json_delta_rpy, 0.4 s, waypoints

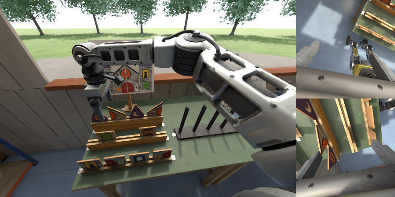R 477 39 289, 0 0 -100, -96 28 0, 110. L 399 332 559, 0 0 -100, 0 -100 0, 110. Base. Head -19 37. Camera 122 -28 568, 76 -26 -60, -32 -95 0

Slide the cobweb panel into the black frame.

{"right": {"position": {"x": -0.4, "y": -1.0, "z": 0.0}, "rotation": {"roll": 0.1, "pitch": 0.0, "yaw": 0.0}}, "left": {"position": {"x": 0.9, "y": -0.8, "z": 0.1}, "rotation": {"roll": 0.1, "pitch": 0.1, "yaw": 0.0}}, "base": {"forward": 0.0, "left": 0.0, "turn_left": 6.4}}
